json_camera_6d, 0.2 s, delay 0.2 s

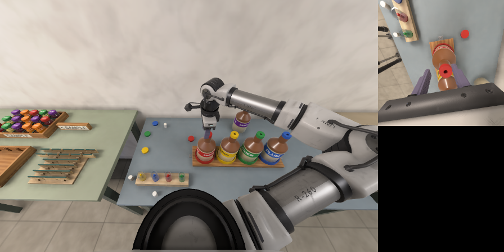R 78 25 597, -1 66 75, -5 -75 66, 51. Base. Head 0 48. Camera 1465, 0 -67 -74
{"arm": {"position": [0.078, 0.025, 0.597], "rotation": [-0.999, 0.028, -0.037, -0.046, -0.747, 0.663], "gripper": 0.051}, "base": [0.000, 0.000, 0.000], "head": [0.001, 0.837]}

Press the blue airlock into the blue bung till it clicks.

{"arm": {"position": [-0.006, 0.068, 0.578], "rotation": [-0.999, 0.029, -0.038, -0.047, -0.746, 0.665], "gripper": 0.051}, "base": [0.000, 0.000, 0.000], "head": [0.000, 0.835]}
